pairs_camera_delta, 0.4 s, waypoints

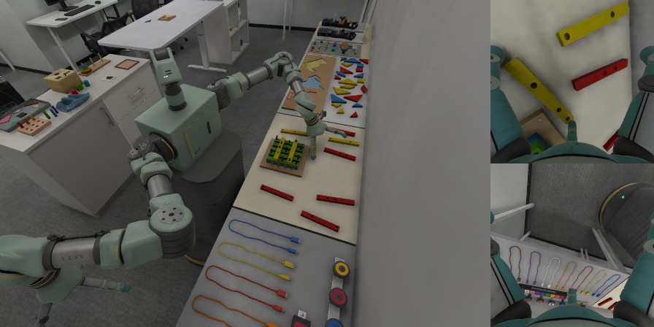R -410 330 593, 5 65 75, 49 -67 55, 142, tips 0 -108 127, 96 55 129, -96 55 129. L 389 -99 1131, 54 62 57, 82 -24 -52, 142, tips 0 101 134, 88 -51 134, -88 -51 134. Base. Camera 838, -5 -66 -75

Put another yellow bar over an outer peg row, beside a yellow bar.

R: position x=+0 y=+0 z=+0 thumb thumb_x=+0 thumb_y=-1 thumb_z=-1 index index_x=+0 index_y=+0 index_z=+0 middle middle_x=+0 middle_y=+0 middle_z=+0 | L: position x=-2 y=-1 z=+0 rotation rx=-0.1 ry=+0.1 rz=+0.7 thumb thumb_x=+0 thumb_y=-17 thumb_z=+11 index index_x=-11 index_y=+6 index_z=+9 middle middle_x=+12 middle_y=+7 middle_z=+10 | base forward=+0 left=+0 turn_left=+0.0
